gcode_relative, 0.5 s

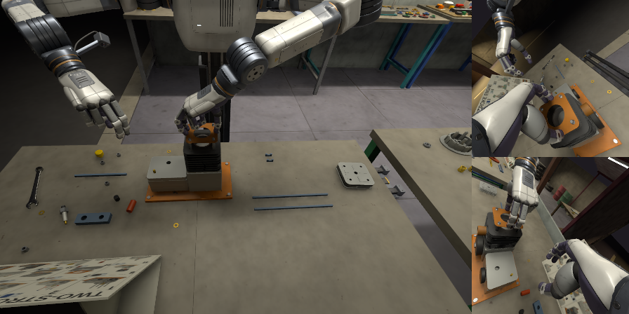R 544 -257 271, 12 12 -99, 70 69 17, 51, tips 15 13 125, 24 80 126, 6 80 126, -10 40 66, -21 40 60. L 510 -54 235, 1 -3 -100, 0 100 -3, 66, tips 15 -5 124, 24 -85 126, 7 -88 126, -10 -42 56, -22 -42 51. Base. Camera 992 -19 626, -69 10 -72, 9 99 5

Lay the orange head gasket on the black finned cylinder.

T1 G91 G1 X0.0 Y0.0 Z0.0 A0.0 B0.0 C0.0 S50.7
T2 G91 G1 X0.4 Y-0.7 Z-23.7 A0.2 B0.8 C0.0 S51.3
